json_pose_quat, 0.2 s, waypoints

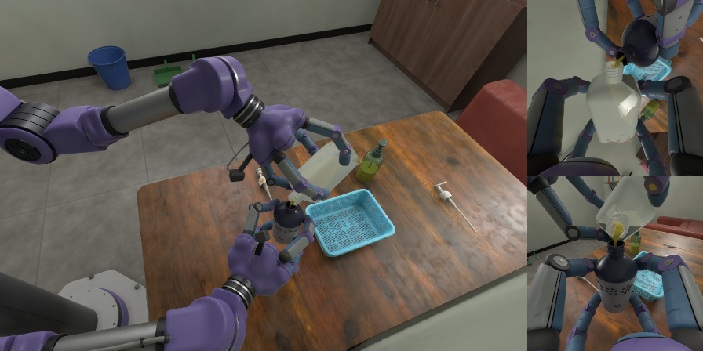R 818 50 909, 56 78 -27, 46 -57 -68, 83, tips 0 -52 179, 53 1 179, 1 51 178, -50 0 178. L 885 108 1023, 73 -31 -61, -65 -4 -76, 98, tips 0 59 179, 60 -4 178, 4 -58 178, -59 4 178. Camera 729 -221 1471, 7 59 -80, 100 -8 3
{"right": {"position": [0.818, 0.050, 0.909], "rotation": [0.460, -0.794, -0.064, -0.391], "gripper": 0.083, "thumb": [0.000, -0.052, 0.179], "index": [0.053, 0.001, 0.179], "middle": [0.001, 0.051, 0.178], "ring": [-0.050, 0.000, 0.178]}, "left": {"position": [0.885, 0.108, 1.023], "rotation": [0.189, -0.600, 0.667, -0.401], "gripper": 0.098, "thumb": [0.000, 0.059, 0.179], "index": [0.060, -0.004, 0.178], "middle": [0.004, -0.058, 0.178], "ring": [-0.059, 0.004, 0.178]}}

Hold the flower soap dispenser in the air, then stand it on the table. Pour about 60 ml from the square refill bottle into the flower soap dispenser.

{"right": {"gripper": 0.068, "thumb": [0.001, -0.041, 0.176], "index": [0.038, -0.008, 0.175], "middle": [-0.007, 0.037, 0.174], "ring": [-0.037, 0.008, 0.174]}, "left": {"gripper": 0.083, "thumb": [0.000, 0.049, 0.176], "index": [0.044, 0.000, 0.175], "middle": [0.000, -0.043, 0.175], "ring": [-0.044, 0.000, 0.175]}}
